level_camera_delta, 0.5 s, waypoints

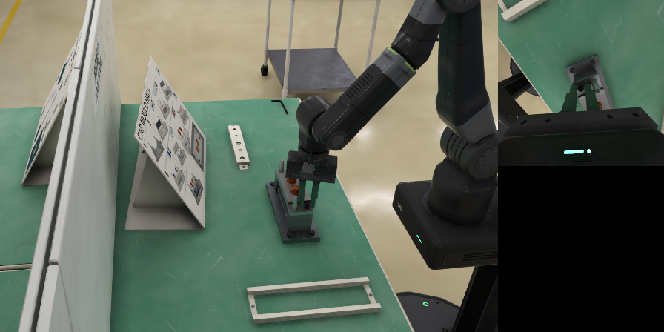R 172 821 1071, 0 100 0, -99 0 14, 16. Base. Camera 917, 2 56 83, 100 -4 0

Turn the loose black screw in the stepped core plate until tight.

R500504500500406500500 B500500500
